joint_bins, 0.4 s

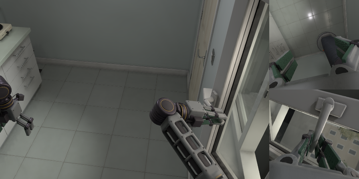R joints 154 64 -123 108 -135 114 -13, 516 -540 1568, 33 -89 -31, 15 -28 95, 16. L joints -16 134 45 104 136 -97 41, 450 257 1438, 0 0 -100, 0 -100 0, 112. Torso joints 478. Camera -206 -329 2303, 74 10 -66, 14 -99 0

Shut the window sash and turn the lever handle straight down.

110 106 115 70 120 125 137 1 128 128 128 129 128 128 128 255 128
